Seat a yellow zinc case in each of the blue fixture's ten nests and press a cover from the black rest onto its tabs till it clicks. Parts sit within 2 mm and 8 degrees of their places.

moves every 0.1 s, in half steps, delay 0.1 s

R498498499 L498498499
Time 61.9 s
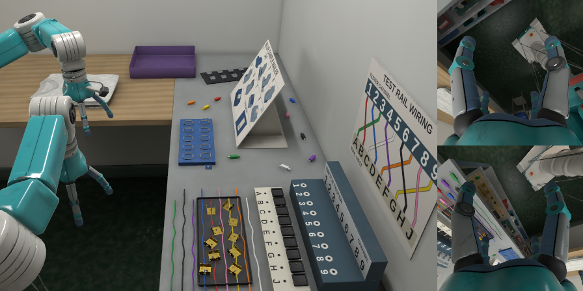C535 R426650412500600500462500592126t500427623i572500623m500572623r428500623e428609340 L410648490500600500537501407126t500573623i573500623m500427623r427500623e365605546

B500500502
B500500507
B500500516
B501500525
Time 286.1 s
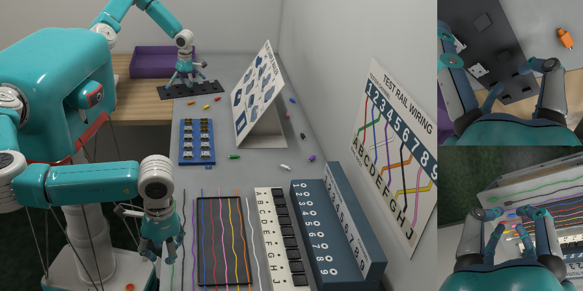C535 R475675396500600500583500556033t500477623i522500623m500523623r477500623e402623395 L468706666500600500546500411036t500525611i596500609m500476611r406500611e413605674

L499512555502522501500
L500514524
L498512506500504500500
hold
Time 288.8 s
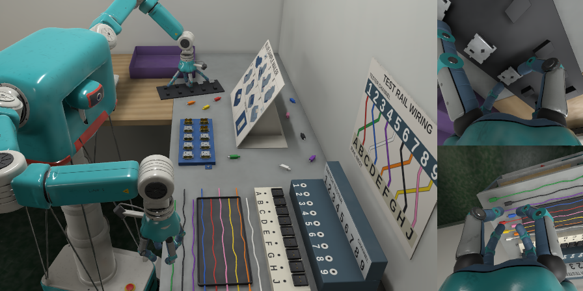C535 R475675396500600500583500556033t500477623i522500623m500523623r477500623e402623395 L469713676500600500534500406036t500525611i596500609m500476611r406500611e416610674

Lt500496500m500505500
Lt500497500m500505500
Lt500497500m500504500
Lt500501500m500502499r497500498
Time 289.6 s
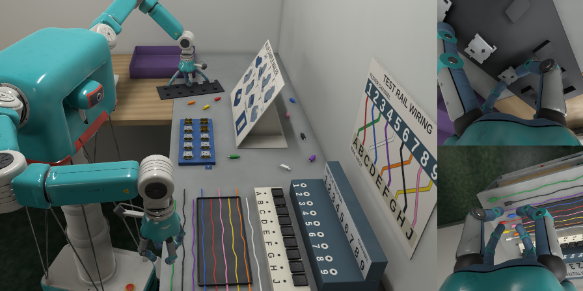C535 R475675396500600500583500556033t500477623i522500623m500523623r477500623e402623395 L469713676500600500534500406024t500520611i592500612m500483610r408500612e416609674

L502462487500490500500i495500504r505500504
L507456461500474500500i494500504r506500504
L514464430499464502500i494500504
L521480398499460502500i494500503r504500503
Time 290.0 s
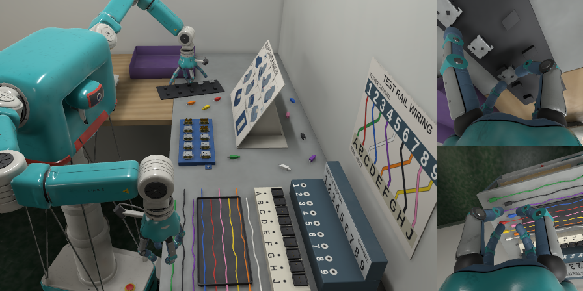C535 R475675396500600500583500556033t500477623i522500623m500523623r477500623e402623395 L471705667500600500549500413024t500520611i585500616m500482611r414500617e414606674

L524494379500456500500i494500503r504500503
L524496371500454500500r503500502
L525498370500452500500r499500499e560540490
L526498368500450500500
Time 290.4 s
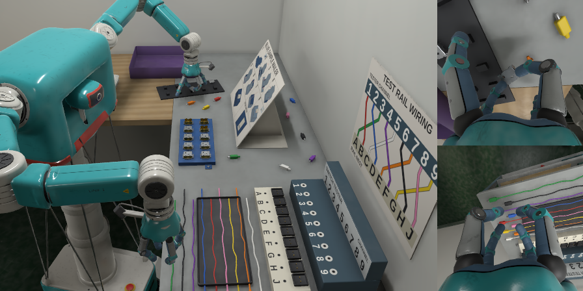C535 R475675396500600500583500556033t500477623i522500623m500523623r477500623e402623395 L477704640500600500575500434024t500520611i580500619m500482611r417500619e424614673

L528496369500450500500i499500501r499500499
L524498371497448501500r502500501
L524498371497450501500
L525498370500450500500r503500501
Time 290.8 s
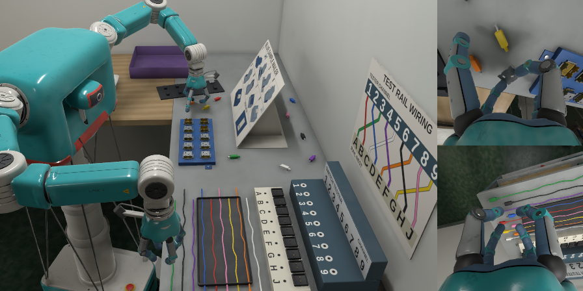C535 R475675396500600500583500556033t500477623i522500623m500523623r477500623e402623395 L484704611500600500594500467024t500520611i579500620m500483611r417500618e443625665

L526498373500452500500
L524498376500456500500r503500501
L520498393500460500500e565528421
L515502414498466499500
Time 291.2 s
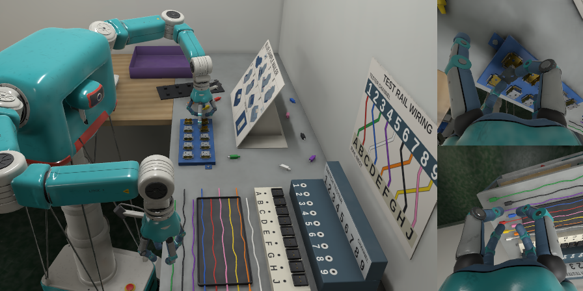C535 R475675396500600500583500556033t500477623i522500623m500523623r477500623e402623395 L490704584500600500600500500024t500520611i579500620m500483611r421500620e460635648

L510506442498476499500
L505510472
L501510491500498500500
hold
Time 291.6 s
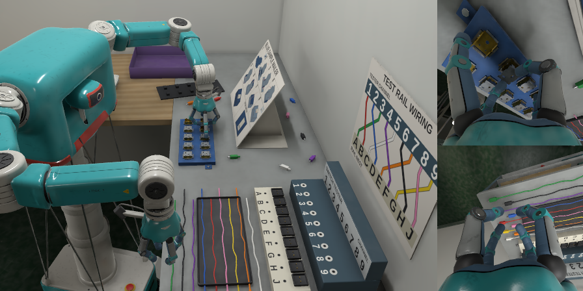C535 R475675396500600500583500556033t500477623i522500623m500523623r477500623e402623395 L492707576500600500599500511024t500520611i579500620m500483611r421500620e464638641

hold
hold
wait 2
L497498501500502500500
L497502501500504500500
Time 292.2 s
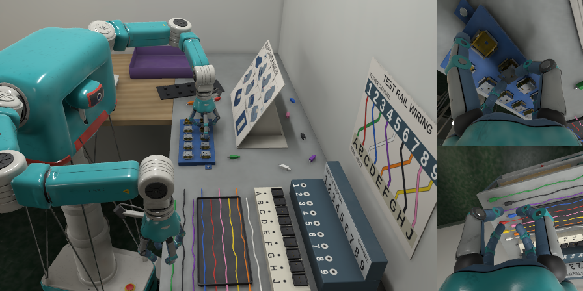C535 R475675396500600500583500556033t500477623i522500623m500523623r477500623e402623395 L492707576500600500599500511024t500520611i579500620m500483611r421500620e464638641

L497506501500504500500
L497508501m500504499
L499506502
L499504502
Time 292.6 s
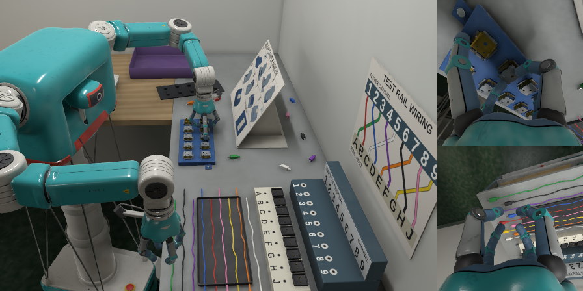C535 R475675396500600500583500556033t500477623i522500623m500523623r477500623e402623395 L491708576500600500600500508024t500520611i579500620m500482611r421500620e464639641

L497504501
L496502499t500496498m500506497
hold
L497502501
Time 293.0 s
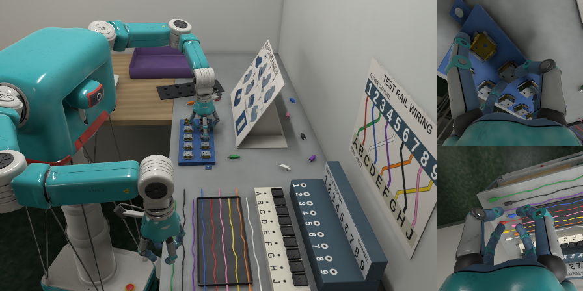C535 R475675396500600500583500556033t500477623i522500623m500523623r477500623e402623395 L491709576500600500600500508024t500519611i579500620m500482612r421500620e464639641

hold
hold
L498500499
L499498497
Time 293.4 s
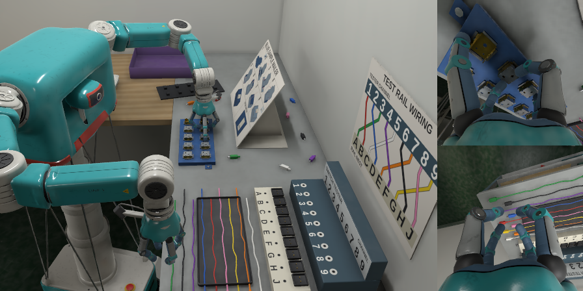C535 R475675396500600500583500556033t500477623i522500623m500523623r477500623e402623395 L491709576500600500600500508024t500519611i579500620m500482611r421500620e464639641

hold
L499500494
L499500497
L499500502
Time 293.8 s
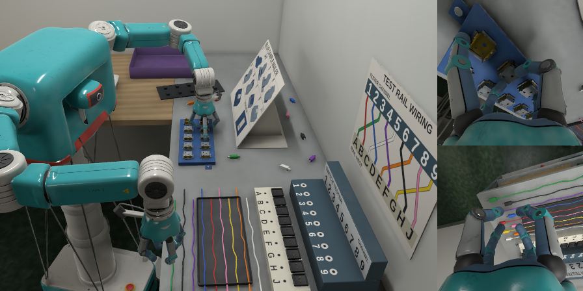C535 R475675396500600500583500556033t500477623i522500623m500523623r477500623e402623395 L491709575500600500600500508024t500519611i580500620m500482611r421500620e464639641

L499502502
hold
hold
L498500499
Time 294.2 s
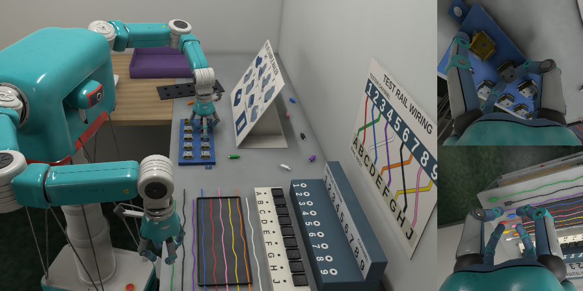C535 R475675396500600500583500556033t500477623i522500623m500523623r477500623e402623395 L491709575500600500600500508024t500519611i580500620m500482611r421500620e464640641

L498498499
L499498497
L499500494
L498500499
